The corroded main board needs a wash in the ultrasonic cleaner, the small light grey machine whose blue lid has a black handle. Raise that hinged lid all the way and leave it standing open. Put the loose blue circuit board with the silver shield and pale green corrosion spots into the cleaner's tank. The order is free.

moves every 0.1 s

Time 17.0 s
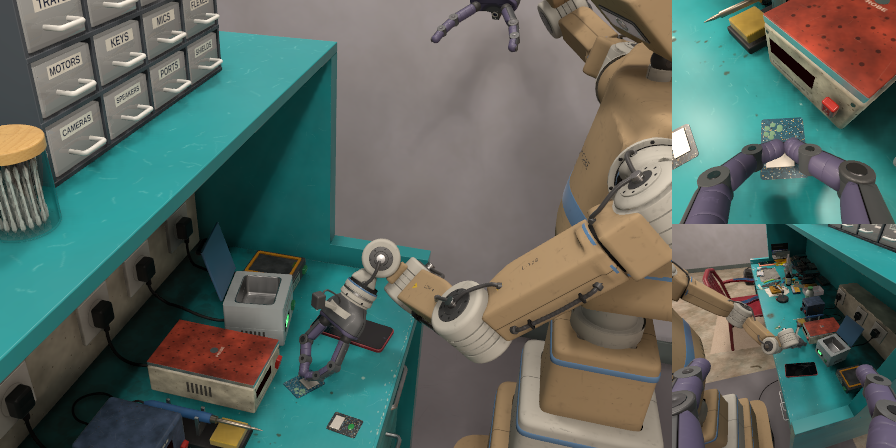C531 R566589555456549425415505553126t500426646i500574647e632592630 L492708465447575461441500581000t500508644i500493644e552656435

L501477499t500497499i500503499
L501470500t500499502i500499503
L501474499i500500503
L501486498t500498501i500501502
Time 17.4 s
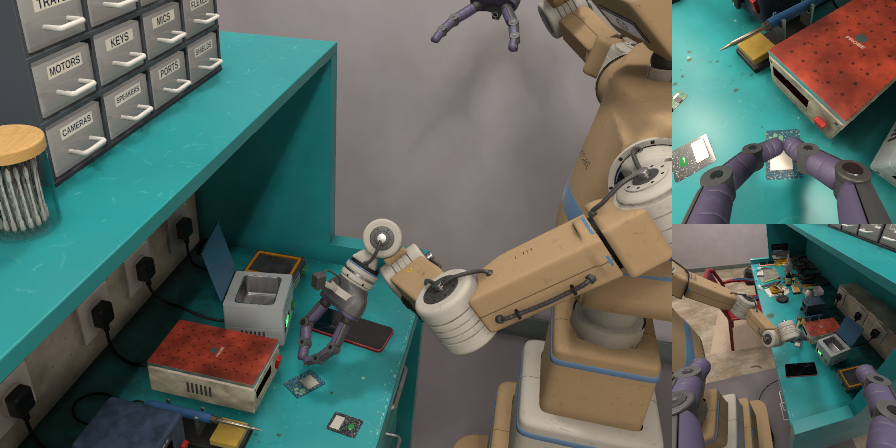C531 R566589555456549425415505553126t500426646i500574647e632592630 L492698465447575462441500581000t500507646i500492646e546649432

Lt500499500
Lt500495498i500506497
Lt500492496i500511495
Lt500496498i500505498
L503499500
L510499505t500501499i500500499
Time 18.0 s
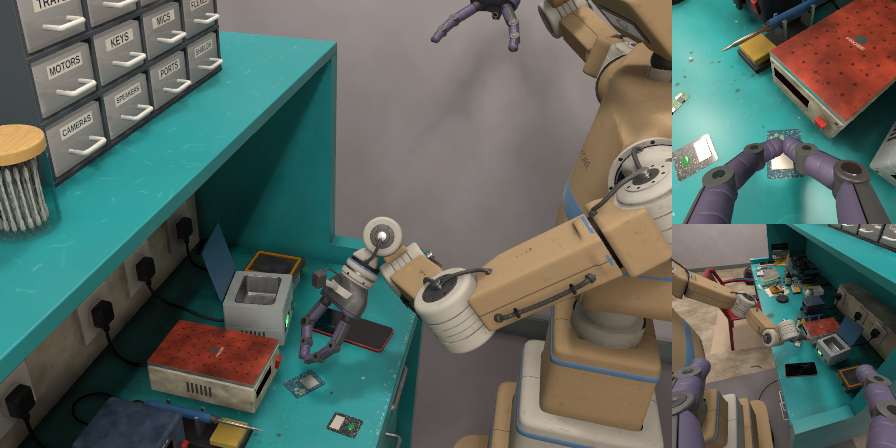C531 R566589555456549425415505553126t500426646i500574647e632592630 L492697465447575461441500581000t500506646i500493646e545648432

L515499510t500508500i500493500
L512499508t500511500i500490500
hold
L501499498
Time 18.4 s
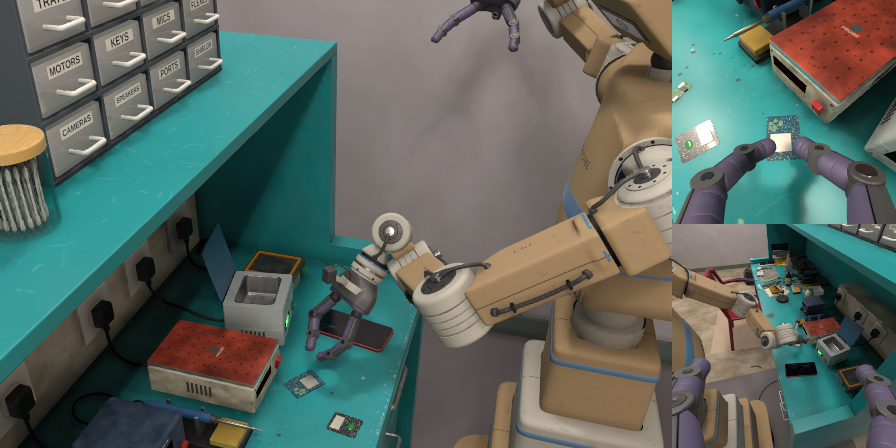C531 R566589556456549425415505553126t500426646i500574647e632592630 L496697468447575461441500581014t500516646i500485646e544647433

hold
hold
L500500499
L498507497500499500500
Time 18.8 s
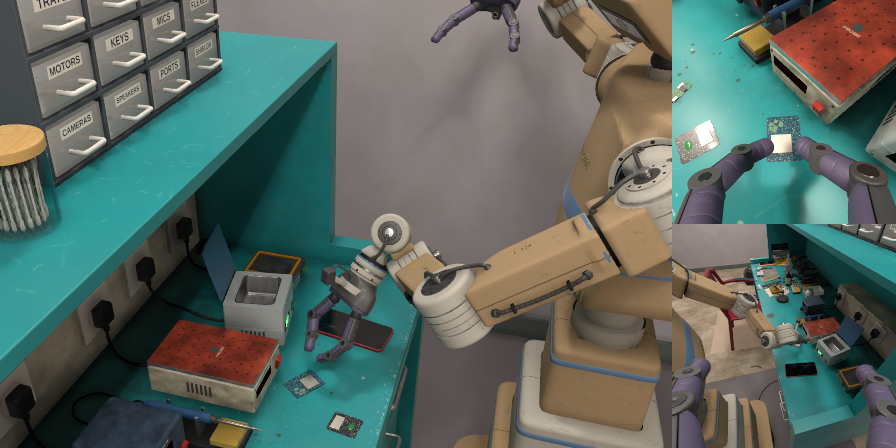C531 R566589555456549425415505553126t500426646i500574647e632592630 L495698468447575461441500581018t500518646i500483646e545648433

L495516494
L494521492500498500500
L494520493
L496516495
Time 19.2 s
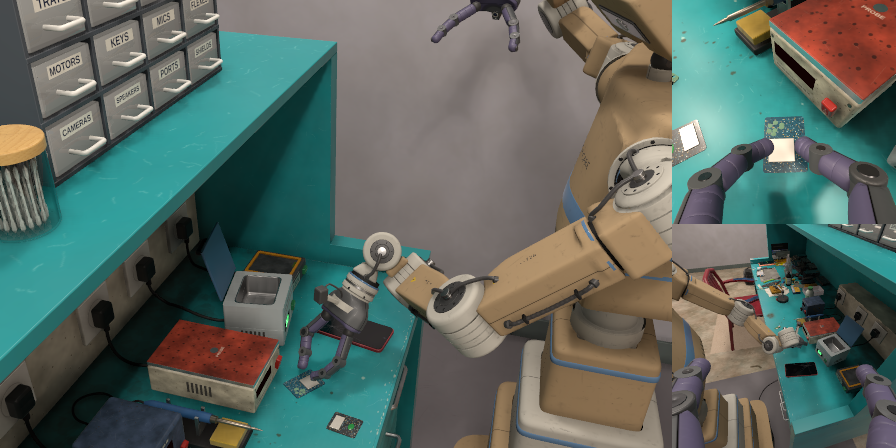C531 R566589555456549425415505553126t500426646i500574647e632592630 L493706465448576460439500579018t500518646i500483646e550654436

L498512497
L500508497
L501504498
L501503499t500496500i500503501
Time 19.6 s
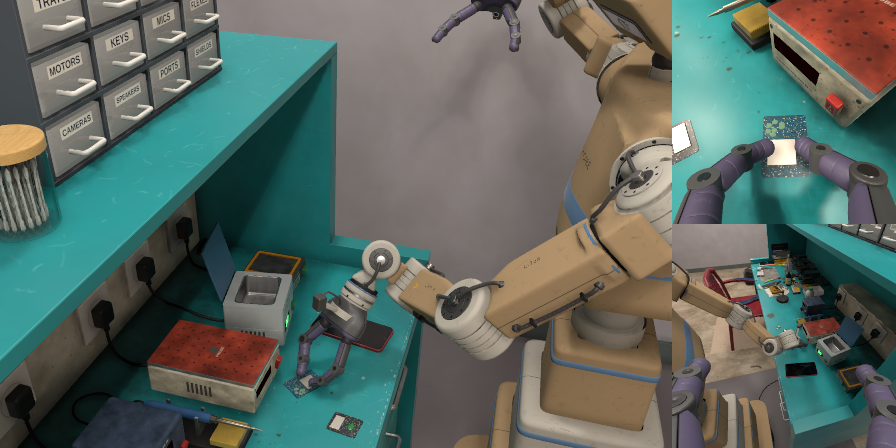C531 R567589555456549425415505553126t500426646i500574647e632592630 L492709465448575460439500579017t500518646i500484645e553656437

hold
Lt500496500
Lt500496500i500503501
Lt500496500
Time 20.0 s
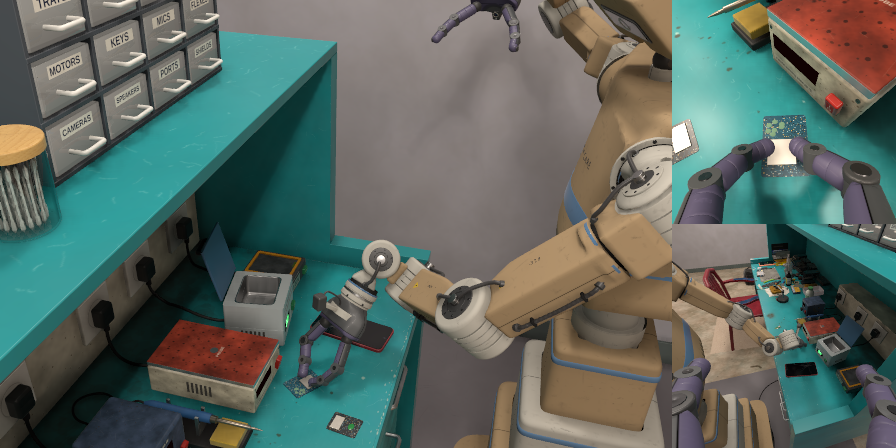C531 R566589555456549425415505553126t500426646i500574647e631592630 L492709465448575459439501579012t500513646i500484646e553656437

Lt500496500
Lt500496501i500504501
Lt500496500
Lt500501500
Lt500497498i500504499
Lt500493497i500508497
Lt500492497i500510497
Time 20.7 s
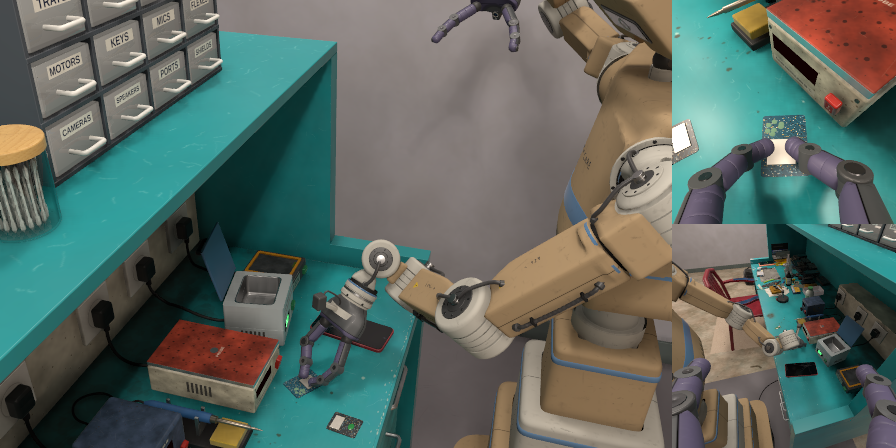C531 R566589555456549425415505553126t500426646i500574647e631592630 L492709465448575459439501579009t500509646i500484646e553657438

hold
L502499497
L503495497
L502488498
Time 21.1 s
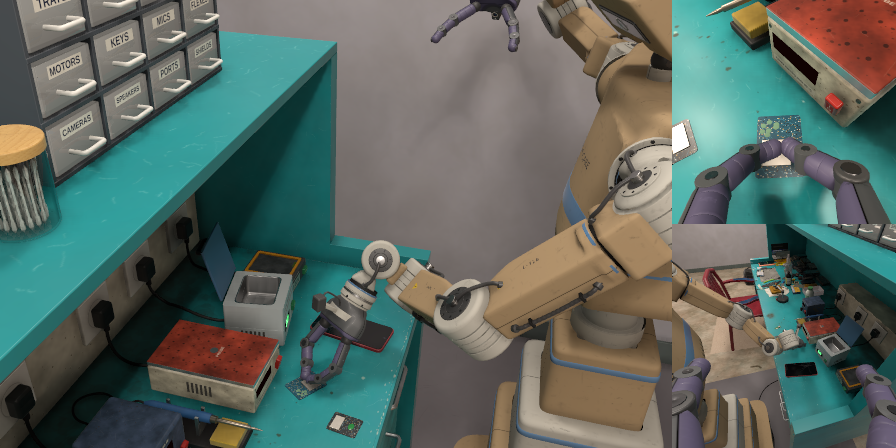C531 R566589555456549425415505553126t500426646i500574647e631592630 L492709465448575460439500579000t500505645i500491644e553656437

L501480499
L501473499t500500501i500500502
L501470499
L501479499i500501502
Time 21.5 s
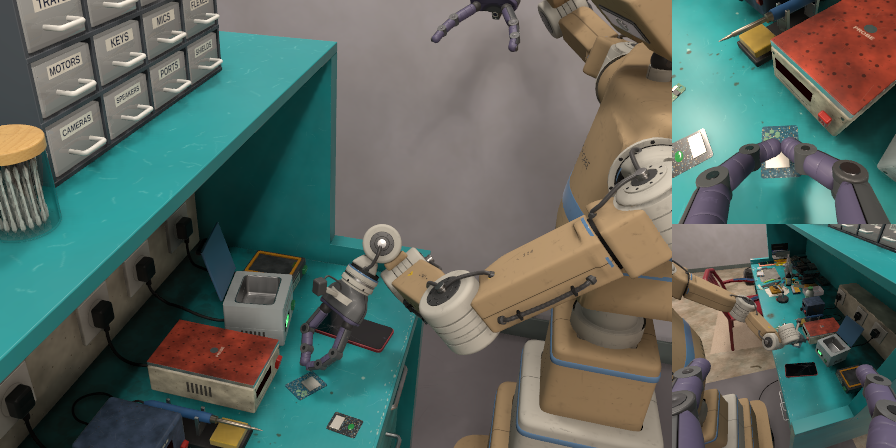C531 R566589555456549425415505553126t500426646i500574647e632592630 L492700465448575460440500580000t500505646i500490646e546650433

Li500503501
Lt500499500i500505500
Li500501500
Lt500495498i500506497
hold
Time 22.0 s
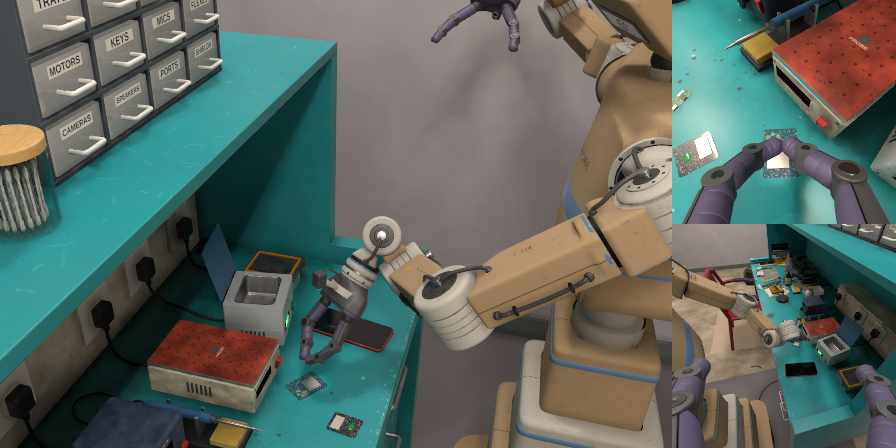C531 R566589555456549425415505553126t500426646i500574647e632592630 L492698465448575460439500579000t500506646i500492647e545648433

L502505498t500498498i500503498
L503513496t500506500i500497500
L503517495t500511500i500492500
L504518495t500511500i500491500
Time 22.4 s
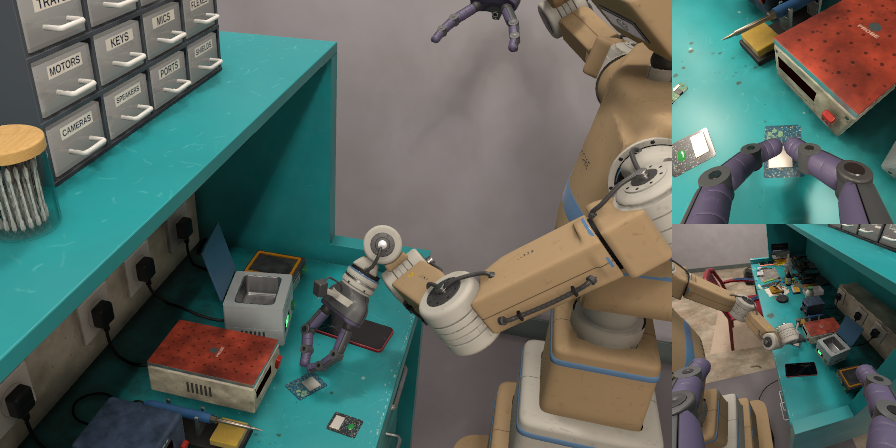C531 R566589555456549425415505553126t500426646i500574647e632592630 L493701464448576460439500579001t500509646i500491646e548651433

L503515497
L502512498
L501507499
L501504499
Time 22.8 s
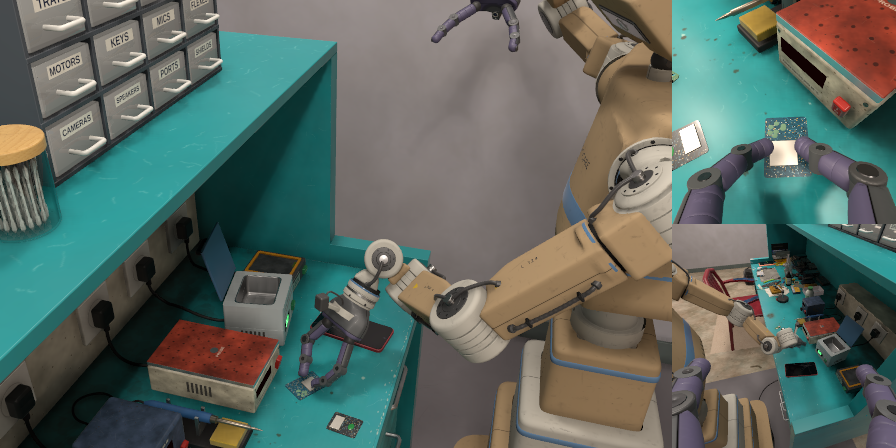C531 R566589555456549425415505553126t500426646i500574647e632592630 L493708463448575460439500579018t500518646i500483646e552655435

L501502499
L501500499
hold
hold
L501500499
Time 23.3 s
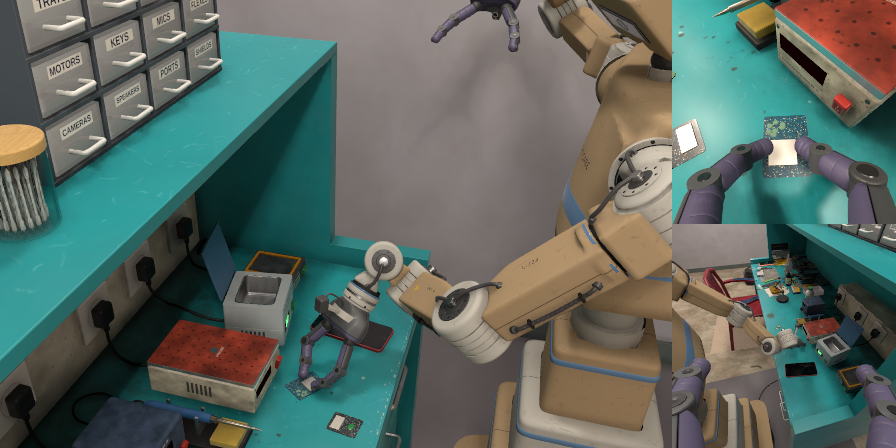C531 R566589555456549425415505553126t500426646i500574647e632592630 L493709463448575460439500579018t500518646i500483646e552656435

L501502500500499500500
L501502500
L501501499
Li500501500
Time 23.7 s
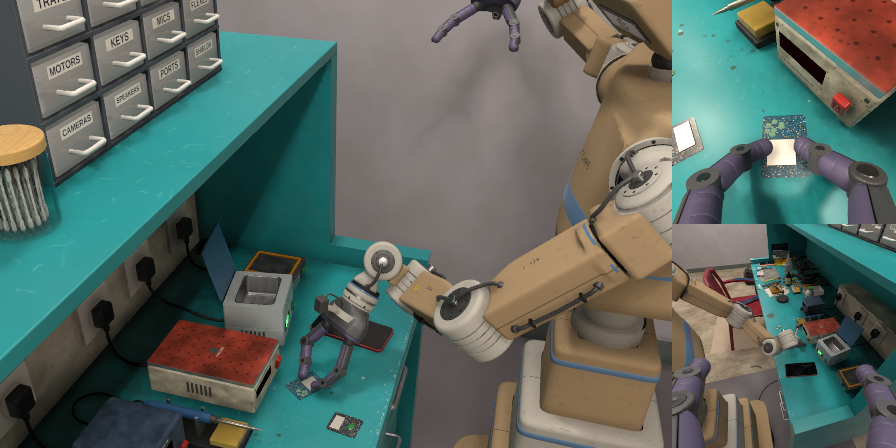C531 R566589555456549425415505553126t500426646i500574647e632592630 L493709464448575460439500579018t500517645i500482646e553656436

Lt500497499i500506498
Lt500494498i500510497
hold
Lt500497499i500507498
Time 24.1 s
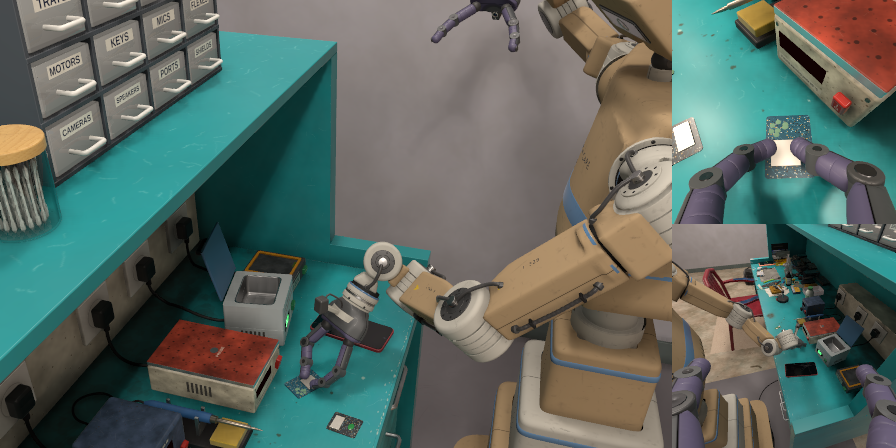C531 R566589555456549425415505553126t500426646i500574647e632592630 L493709464448575460439500579011t500514644i500486645e553657436

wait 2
Lt500496499i500508497
L501500499499500499500i500509497
hold
L501499498
hold
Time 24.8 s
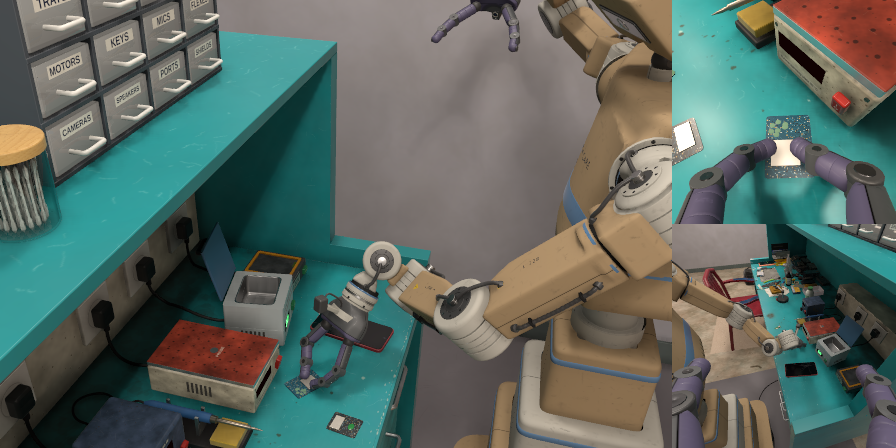C531 R566589556456549425415505553126t500426646i500574647e632592630 L493709464449575459439501579011t500513644i500486645e553656437

hold
L501498498
L501495499
L501492499t500497499i500507497
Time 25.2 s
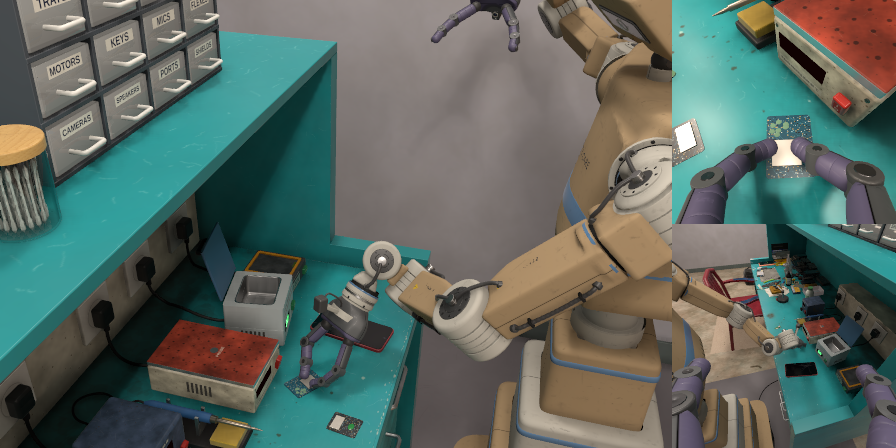C531 R566589555456549425415505553126t500426646i500574647e632592630 L493709464449575459439501579011t500514645i500487645e553656436

L501489499t500499500i500502499
L501485498i500501500
L501480498t500499500
L501477499
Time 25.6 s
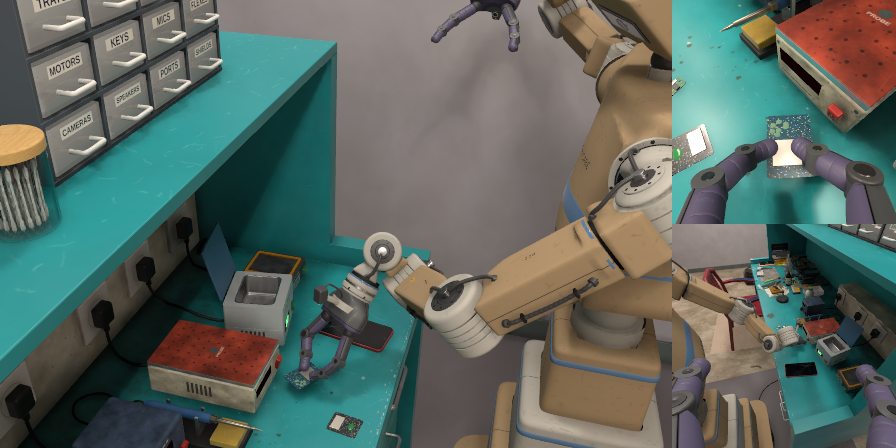C531 R566589555456549425415505553126t500426646i500574647e632592630 L493703464449575459439501579011t500514645i500487646e548652434

L501476499t500499499i500502499
L501483499t500500499i500501499
hold
hold
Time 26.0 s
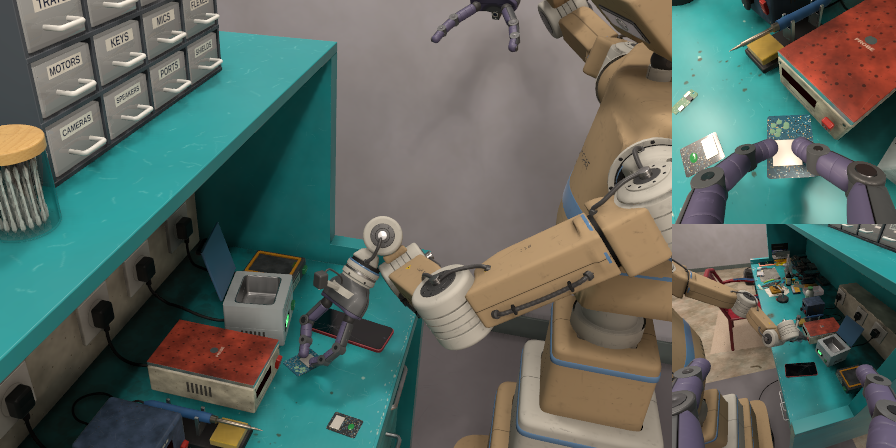C531 R566589555456549425415505553126t500426646i500574647e632592630 L493697463449575459439501579011t500515645i500487645e544647432

hold
L498481505501507500500
L495464511501514500500
L493459514500518500500t500499500
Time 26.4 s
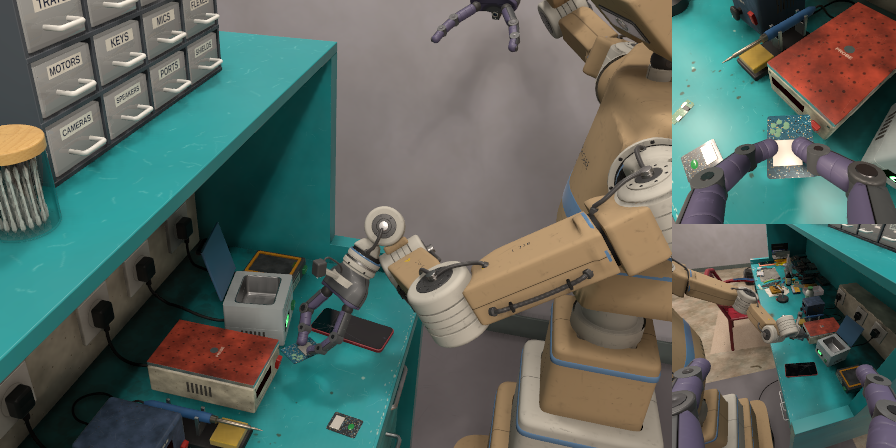C531 R566589555456549425415505553126t500426646i500574647e632592630 L492690466445576465447501585011t500515645i500487645e541643430

L493465517500518500500t500498500i500503499
L495474521501517500500t500499500i500501500
L495483525501517500500
L495492528500518500500
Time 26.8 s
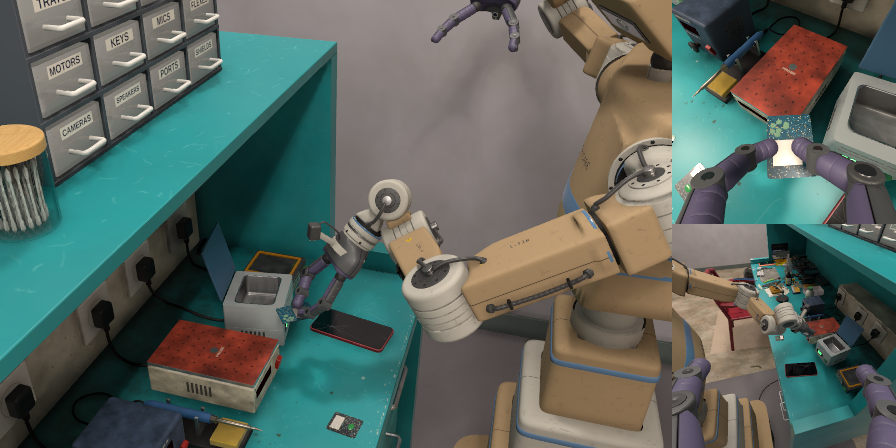C531 R566589555456549425415505553126t500426646i500574647e632592630 L489679476438576480470500595011t500515645i500487645e540641430

L493497530500517500500
L488500530501516500500
L483503528501515500500t500498499i500503499
L478506526500514501500t500497499i500504498
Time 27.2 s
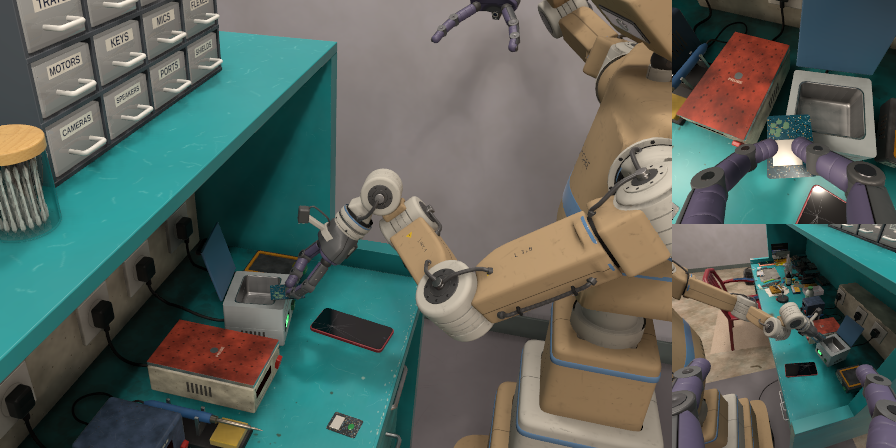C531 R566589555456549425415505553126t500426646i500574647e632592630 L483679489436577495493500600011t500515645i500487645e548650439

L476507522500512501500t500496499i500505498
L473508522501511501500t500495498i500507497
L475507520501510501500i500508497
L485505513501507501500
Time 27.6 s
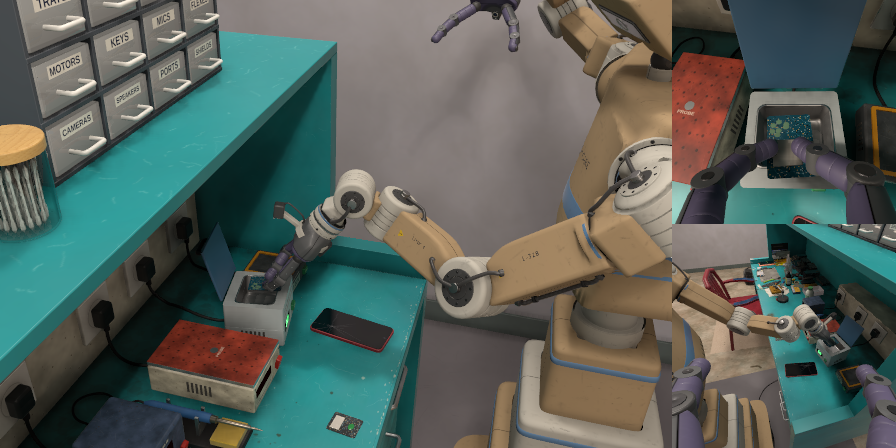C531 R566589556456549425415505553126t500426646i500574647e632592630 L472683499437577505509501600011t500515645i500487645e556652453

hold
Li500506498
Lt500498499i500502499
Lt500499500i500501500
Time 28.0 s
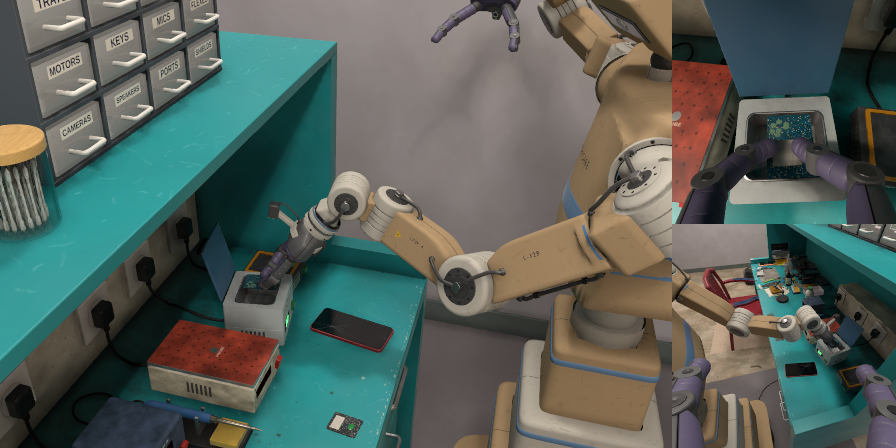C531 R566589555456549425415505553126t500426646i500574647e632592630 L471683500436577507511500599011t500515645i500487645e556652454

L499501500500500499500
L497505501500500498500
L497509501500500495500
L498513500500500491500
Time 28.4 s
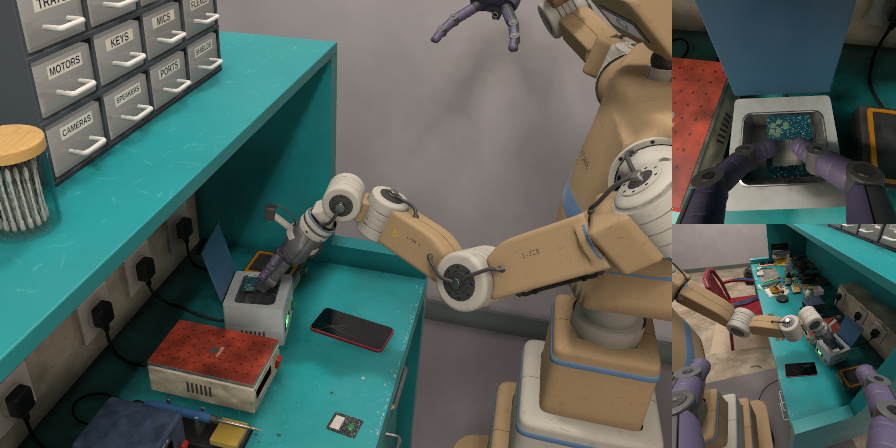C531 R566589556456549425415505553126t500426646i500574647e632592630 L470686501439579507511500599011t500515645i500487645e556651456

L499514499499500489500
L499512499499500489500
L499510499499500491500t500498499i500503499
L500508499500501493500t500497499i500504498
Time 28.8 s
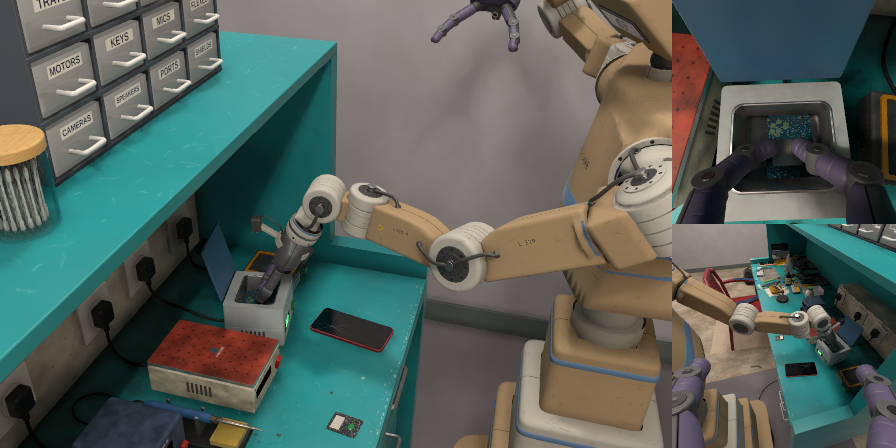C531 R566589555456549425415505553126t500426646i500574647e632592630 L469692501451587505511500599011t500514645i500487645e553644461

L501505499t500498499i500503499
L502503498500500498500t500500499i500501499
hold
hold
